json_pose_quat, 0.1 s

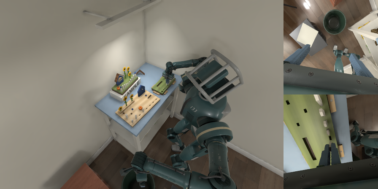R 146 -492 85, 1 1 -100, -74 67 0, 5. L 459 341 240, 0 0 -100, 0 -100 0, 110. Base. Camera 427 508 1060, 0 -66 -75, -100 7 -6
{"right": {"position": [0.146, -0.492, 0.085], "rotation": [0.007, -0.406, 0.914, 0.002], "gripper": 0.005}, "left": {"position": [0.459, 0.341, 0.240], "rotation": [0.000, 1.000, 0.000, 0.001], "gripper": 0.110}, "base": [0.000, 0.000, 0.000]}

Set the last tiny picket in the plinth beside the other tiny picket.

{"right": {"position": [0.139, -0.499, 0.076], "rotation": [0.005, -0.406, 0.914, 0.001], "gripper": 0.000}, "left": {"position": [0.459, 0.341, 0.239], "rotation": [0.000, 1.000, 0.000, 0.000]}}
